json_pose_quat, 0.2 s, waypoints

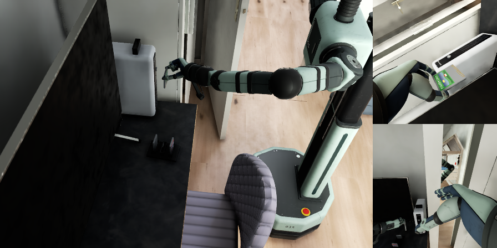R 405 -114 728, 45 66 -60, 88 -44 18, 81, tips 13 -10 103, 18 89 104, 3 90 105, -11 90 102. L 671 147 357, 90 -4 -43, 4 100 0, 31, tips 12 -9 105, 13 -69 105, 5 -37 53, -8 -36 46. Camera 518 1191 1234, 4 -67 -74, -99 -10 3
{"right": {"position": [0.405, -0.114, 0.728], "rotation": [0.164, -0.739, -0.505, -0.414], "gripper": 0.081, "thumb": [0.013, -0.010, 0.103], "index": [0.018, 0.089, 0.104], "middle": [0.003, 0.090, 0.105], "ring": [-0.011, 0.090, 0.102]}, "left": {"position": [0.671, 0.147, 0.357], "rotation": [0.532, 0.019, 0.846, -0.013], "gripper": 0.031, "thumb": [0.012, -0.009, 0.105], "index": [0.013, -0.069, 0.105], "middle": [0.005, -0.037, 0.053], "ring": [-0.008, -0.036, 0.046]}}

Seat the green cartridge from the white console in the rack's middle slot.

{"right": {"position": [0.404, -0.114, 0.728], "rotation": [0.163, -0.739, -0.505, -0.415]}, "left": {"position": [0.669, 0.183, 0.314], "rotation": [0.532, 0.025, 0.846, -0.019], "gripper": 0.016, "thumb": [0.013, -0.023, 0.103], "index": [0.014, -0.056, 0.104]}}
